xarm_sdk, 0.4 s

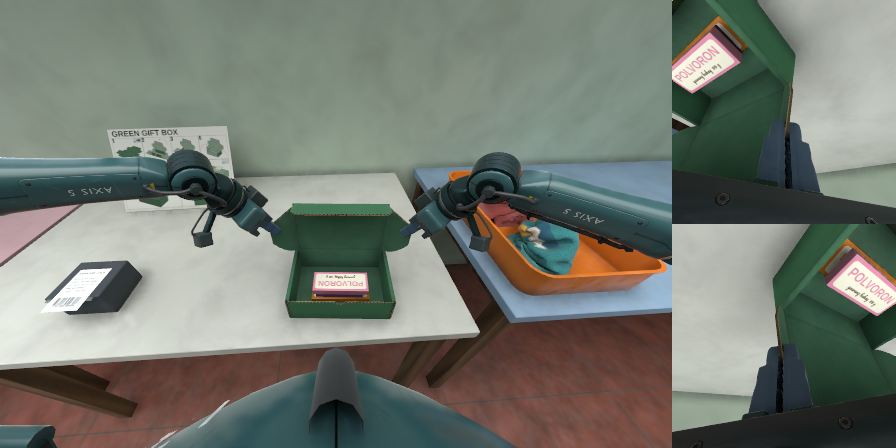R 492 -165 191, 36 36 -86, -71 70 -1, 2. L 497 145 192, 35 -38 -86, 75 67 1, 2. Base. Head 0 41. Camera 113 0 543, 75 0 -66, 0 -100 0
right.set_servo_cartesian([492.3, -164.9, 190.7, -179.6, 30.7, -134.5])
right.set_gripper_position(16)
left.set_servo_cartesian([497.0, 144.7, 191.6, 179.6, 30.9, 131.6])
left.set_gripper_position(16)
base.move(0.0, 0.0, 0.0)
head.move(0.1, 41.3)

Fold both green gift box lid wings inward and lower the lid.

right.set_servo_cartesian([481.4, -150.1, 191.4, -179.8, 30.5, -152.8])
right.set_gripper_position(0)
left.set_servo_cartesian([485.4, 130.1, 190.2, 180.3, 30.3, 150.1])
left.set_gripper_position(2)
base.move(0.1, 0.1, 0.0)
